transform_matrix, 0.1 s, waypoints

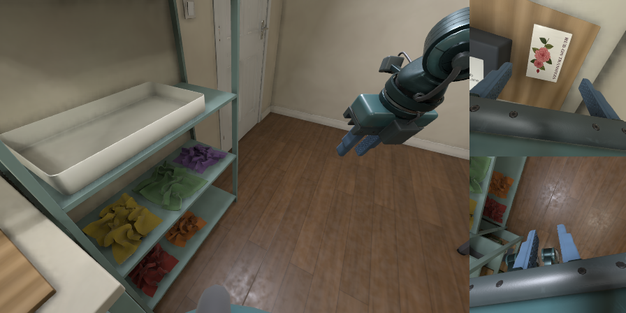R 414 -270 999, 33 6 -94, 1 -100 -6, 30. L 338 691 983, -1 0 -100, 52 85 0, 104. Base. Camera 114 -7 1237, 78 -7 -62, -8 -100 0
right matrix: 0.942 0.006 0.334 0.414 -0.015 -0.998 0.059 -0.270 0.334 -0.061 -0.941 0.999; gripper: 0.030
left matrix: -0.854 0.520 -0.009 0.338 0.520 0.854 0.002 0.691 0.009 -0.003 -1.000 0.983; gripper: 0.104
base: 0.000 0.000 0.000

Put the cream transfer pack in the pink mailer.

right matrix: 0.943 0.009 0.334 0.414 -0.014 -0.998 0.064 -0.270 0.333 -0.065 -0.941 0.999
left matrix: -0.853 0.522 -0.008 0.339 0.522 0.853 0.005 0.689 0.009 0.000 -1.000 0.902; gripper: 0.101
base: 0.000 -0.001 -0.001
